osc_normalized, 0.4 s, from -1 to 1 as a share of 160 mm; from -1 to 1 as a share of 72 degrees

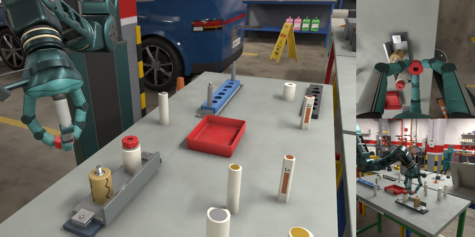R 401 -318 992, 0 0 -100, -99 16 0, 28, tips 0 -22 152, 20 11 152, -20 11 152. Base. Camera 894 -466 1246, -69 59 -42, 66 75 -2

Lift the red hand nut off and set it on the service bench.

[-0.088, -0.053, -0.108, -0.004, -0.003, -0.226, 0.82, 0.000, 0.000, 0.000, 0.000, 0.000, 0.000, 0.000, 0.000, 0.000, 0.000, 0.000, 0.000]
